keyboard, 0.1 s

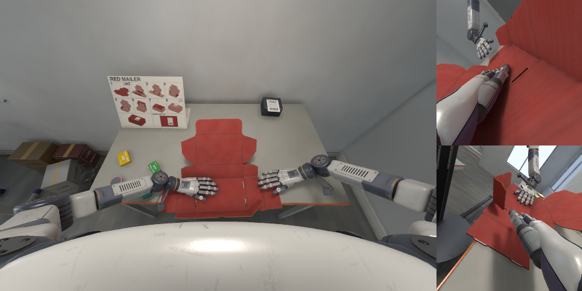R 290 711 227, -22 97 -12, -97 -23 -4, 29, tips 55 104 74, 27 143 97, 4 154 102, -18 146 97, -40 123 85. L -95 763 219, 36 93 6, -93 36 6, 29, tips 56 -104 74, 26 -143 98, 6 -153 101, -17 -144 98, -40 -123 85. Base. Head 0 56. Camera 1497, 0 83 56, 100 0 0

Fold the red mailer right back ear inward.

R> d9 f1 w17 e1 x1 L> x15 middle 0 -2 -2
